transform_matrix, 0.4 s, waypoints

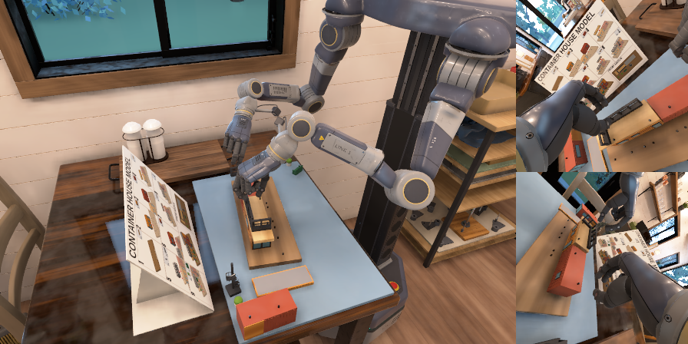R 477 -207 150, 34 4 -94, 56 80 23, 21, tips 15 29 124, 24 66 125, 6 65 125, -10 40 66, -21 39 59. L 546 -7 182, 6 3 -100, -92 39 -4, 23, tips 15 -28 124, 24 -65 126, 6 -65 126, -10 -41 66, -21 -39 59. Base. Camera 919 585 787, -44 -66 -61, -84 55 1
right matrix: -0.761 0.555 0.336 0.477 0.600 0.799 0.038 -0.207 -0.248 0.230 -0.941 0.150; gripper: 0.021; thumb: 0.015 0.029 0.124; index: 0.024 0.066 0.125; middle: 0.006 0.065 0.125; ring: -0.010 0.040 0.066; little: -0.021 0.039 0.059
left matrix: -0.390 -0.919 0.057 0.546 -0.920 0.392 0.027 -0.007 -0.048 -0.042 -0.998 0.182; gripper: 0.023; thumb: 0.015 -0.028 0.124; index: 0.024 -0.065 0.126; middle: 0.006 -0.065 0.126; ring: -0.010 -0.041 0.066; little: -0.021 -0.039 0.059
base: 0.000 0.000 0.000

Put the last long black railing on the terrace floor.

right matrix: -0.959 0.281 0.042 0.409 0.282 0.959 0.007 -0.269 -0.038 0.018 -0.999 0.102; gripper: 0.023; thumb: 0.015 0.027 0.125; index: 0.024 0.066 0.126; middle: 0.006 0.065 0.126
left matrix: -0.369 -0.858 0.357 0.532 -0.920 0.391 -0.013 0.136 -0.128 -0.333 -0.934 0.225; ring: -0.010 -0.041 0.065
